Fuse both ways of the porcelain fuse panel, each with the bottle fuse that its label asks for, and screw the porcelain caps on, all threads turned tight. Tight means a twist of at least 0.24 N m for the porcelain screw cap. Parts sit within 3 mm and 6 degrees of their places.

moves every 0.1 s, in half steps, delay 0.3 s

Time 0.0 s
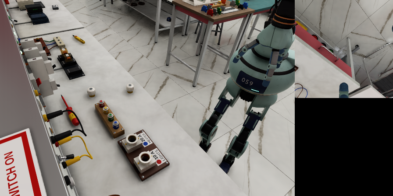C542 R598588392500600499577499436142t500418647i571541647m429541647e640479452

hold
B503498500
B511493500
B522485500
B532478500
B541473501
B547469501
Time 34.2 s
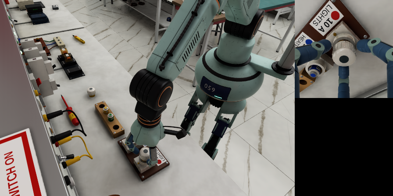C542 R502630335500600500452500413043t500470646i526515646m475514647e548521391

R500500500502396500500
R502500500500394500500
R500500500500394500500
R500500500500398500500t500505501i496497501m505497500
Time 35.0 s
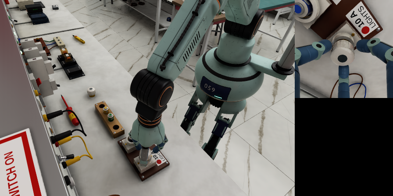C542 R502630335500600500586500448036t500474647i523513647m478513647e548520391

Rt500515494i485491492m518491492
Rt500520491i480488488m522489488
R500500500500504500500
R500500498500516500500t500521490i479487487m523487486
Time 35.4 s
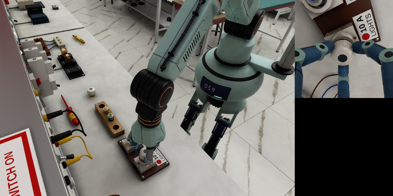C542 R502631335500600501592501462030t500476647i519511646m480511647e548521390

R500500498500534500500t500519491i480488488m521487487
R502500500498564500500t500518492i481489489m519487489
R502500500498592500500t500520491i478488487m522486487
R500500500500606500500t500519491i479489488m520487488
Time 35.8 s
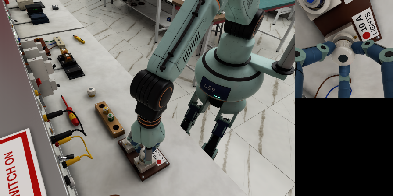C542 R502631335500600501587501450028t500477647i519510646m481512646e548521390

R500500500500608500500t500521490i477487486m523485486
R502500500500608500500t500523488i474486483m526483483
R502500500498608500500t500524488i473485483m527483482
R502500500498608502500
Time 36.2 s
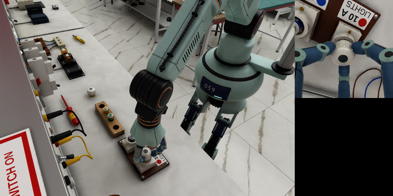C542 R502631335500600500530500404028t500477646i518510646m481511646e548521390

R502500500500606500500i474485483
R502500500500608500500
R500500500500608500500
R502500500500608500500
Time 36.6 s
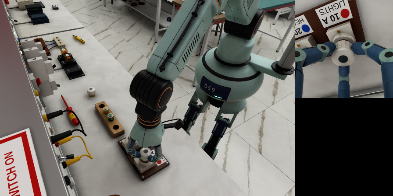C542 R502631335500600500451500413028t500478646i518511646m480512646e548521390

R502500502500608502500
R502500502500606502500
R502500500498608502500m527481481
R502500500498608500500
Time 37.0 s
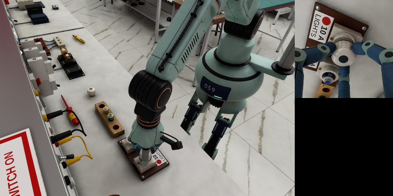C542 R502631335500600500403500475028t500478646i518511646m481512646e548521390

R502500502500608500500
R502500500500608500500
R504500500500608500500
R504500502500606500500
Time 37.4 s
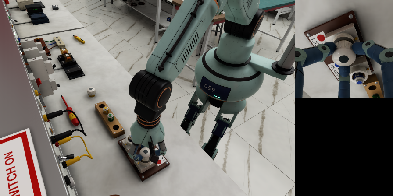C542 R502631335500600500415500553028t500478646i519511646m481512646e548521390

R504500500500608502500
R504500500500608502500
R504500500500604500500t500517492i478488488m521485487
R504500500500582500500t500506498i492496497m507494497
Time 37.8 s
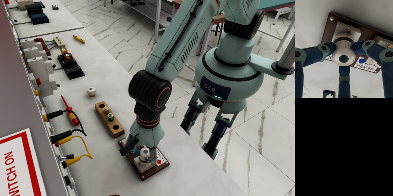C542 R502631335500600500480500598028t500478646i519511646m481512646e548521391

R504500500500556500500t500499500i501501500m499500500
R502500500500528500500t500497500i502502500m497502500
Rt500496500i503503500m495502500
R502500500500502500500t500495500i504504500m494502500
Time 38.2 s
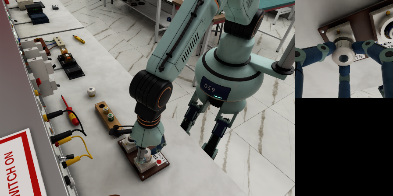C542 R502631335500600500541500591030t500476647i521511647m481513646e548521391

Rt500495500i504503500
Rt500498500
R498500498500496500500
R498500498500480500500
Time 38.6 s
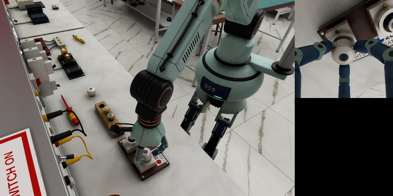C542 R502631335500600500545500589041t500471647i525514647m476515646e548521391

R500500500500458500500
R500500500500430500500
R500500500500406500500
R500500500502396500500
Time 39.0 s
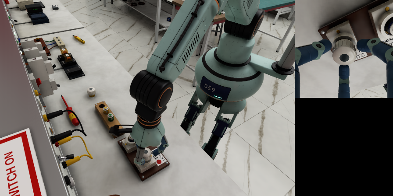C542 R502631335500600500530500595043t500471647i526515647m475515646e548521390

R500500500502392498500
R500500500500392498500
R500500500500392498500
R500500500500392500500
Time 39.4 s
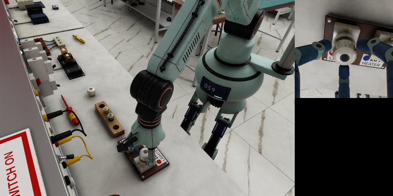C542 R502631335500600500457500590043t500471647i526515647m475515646e548521390

R500500500500394500500
R500500500500394500500
R500500500500394498500
R500500500500392498500
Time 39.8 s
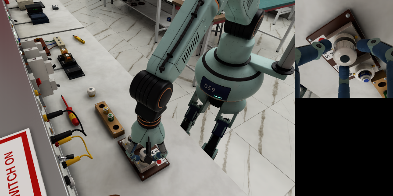C542 R502631335500600500405500531043t500471647i526515647m475515646e548521390

R498500500500392500500
R500500500502392500500
R500500500502392500500
R500500500500394500500
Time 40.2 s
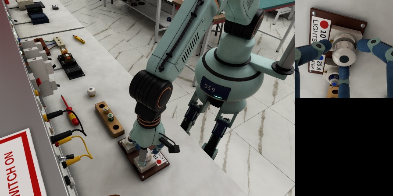C542 R502631335500600500412500453043t500471647i526515647m475515646e548521390

R500500500500394498500
R500500500500392498500
R500500500500392500500
R500500500500394500500
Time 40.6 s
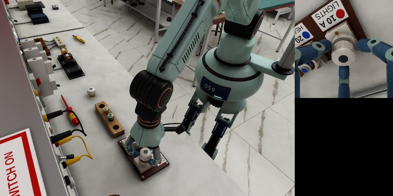C542 R502631335500600500473500404043t500471647i526515647m475515646e548521390

R500500500502394500500
R500500500502394500500
R502500500500396500500t500505500i495497500m505497500
R500500500500414500500i491495500m508495500
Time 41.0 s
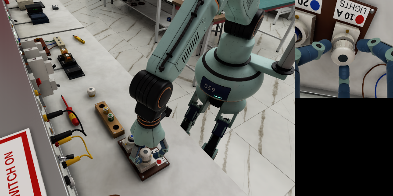C542 R502631335500600500551500414043t500471647i526515647m475515646e548521390

R500500500500438500500t500505500i494497500m504497500
R500500500500466500500i496497500m504497500
Rt500505498i495497498m505497498
Rt500514494i485490492m517491492
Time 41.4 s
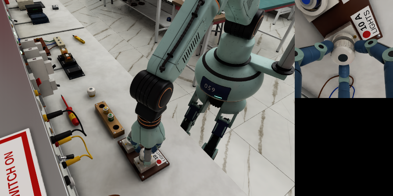C542 R502631335500600500592500461032t500475647i520512647m480512647e548521390

Rt500522489i475484484m526486484
R500500500500502500500t500524488i473483482m528485482
R500500500500516500500
R500500500500536500500i474484483
R500500500500566500500
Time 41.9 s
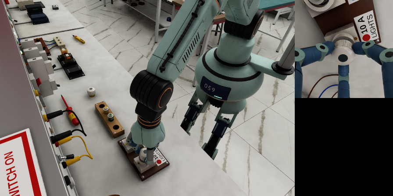C542 R502631335500600500594500466028t500477646i518511646m481511646e548521390

R500500500500594500500
R500500500500606500500
R500500500500608502500
R502500500500608502500
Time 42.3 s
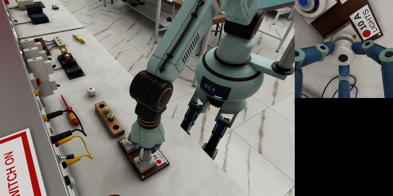C542 R502631335500600500575500434028t500477646i518511646m482511646e548521390

R502500502500610500500
R502500502498610500500
R502500500500608502500
R502500500500610500500
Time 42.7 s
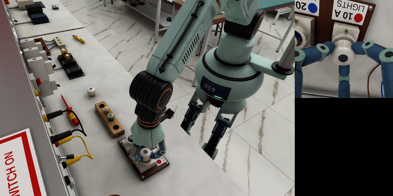C542 R502631335500600500503500400028t500477646i518511646m482511646e548522390

R502500500500610500500
R502500500500610500500
R502500500500608502500
R502500500500610502500
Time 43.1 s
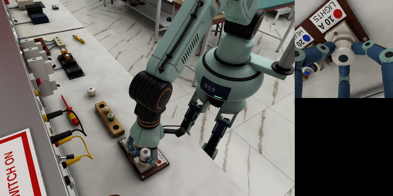C542 R502632335500600500429500430028t500477646i518511646m482512646e548522390

R504500500500610500500t500522489m526483482
R502500500500610500500
R502500500500610500500
R504500500500608502500
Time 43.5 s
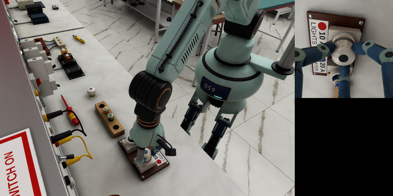C542 R502632335500600500400500504028t500478646i518511646m482512646e548522390

R502500498500608502500
R502500498500608500500
R502500498498608500500
R502500498500610500500
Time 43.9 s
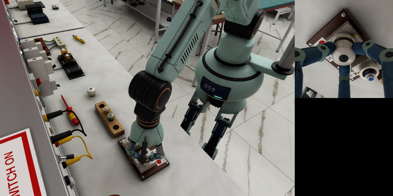C542 R502632335500600500435500576028t500478646i519511646m482512646e548522390

R502500498500606500500t500516493i479487488m520486488
R502500498500582502500t500506498i492495497m507495497
R502500498500556502500t500499500i501501500m499501500
R502500498500530500500t500497500i502502500m497502500
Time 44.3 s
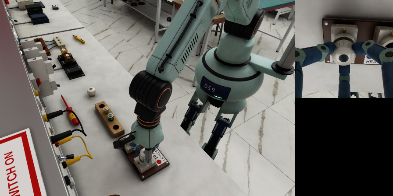C542 R502632335500600500511500599028t500478646i519511646m482512646e548522390

Rt500496500i503503500m495502500
hold
hold
R498500500500480500500i502501500m498501500
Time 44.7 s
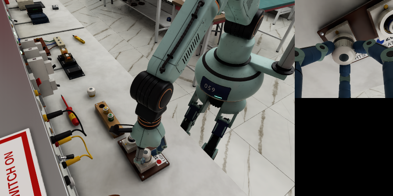C542 R502632335500600500545500589033t500475646i522512647m480513646e548521390

R498500500500456500500t500499500m498501500
R500500500500428500500m498500500
R500500500500404500500t500498500i501500500
R500500500500394498500i501500500
